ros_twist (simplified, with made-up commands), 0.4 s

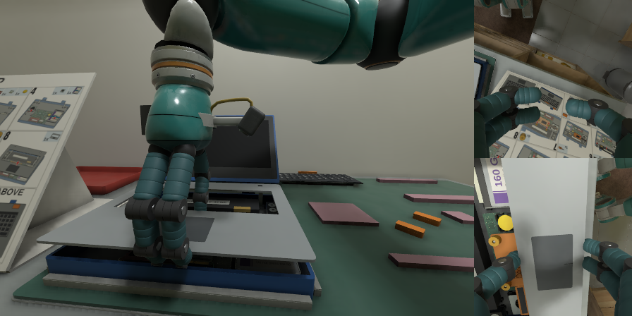R 363 -11 58, -5 2 -100, -94 34 6, 66, tips 0 -43 145, 12 40 146, -12 40 147. L 371 342 250, 0 1 -100, 1 100 1, 24, tips 0 22 129, 12 -20 131, -12 -20 130. Base. Camera 188 -23 166, 95 -25 -18, -25 -97 0

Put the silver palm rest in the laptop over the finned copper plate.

right_twist: {linear: {x: 0.002, y: -0.005, z: -0.002}, angular: {x: 0.00, y: 0.00, z: 0.00}}
right_gripper: {position: 0.052}
right_thumb: {thumb_x: 0.000, thumb_y: 0.000, thumb_z: 0.000}
right_index: {index_x: 0.000, index_y: 0.000, index_z: 0.000}
right_middle: {middle_x: 0.000, middle_y: 0.000, middle_z: 0.000}
left_twist: {linear: {x: 0.000, y: 0.000, z: 0.000}, angular: {x: 0.00, y: 0.00, z: 0.00}}
left_gripper: {position: 0.024}
left_thumb: {thumb_x: 0.000, thumb_y: 0.000, thumb_z: 0.000}
left_index: {index_x: 0.000, index_y: 0.000, index_z: 0.000}
left_middle: {middle_x: 0.000, middle_y: 0.000, middle_z: 0.000}
cmd_vel: {linear: {x: 0.000, y: 0.000}, angular: {z: 0.000}}
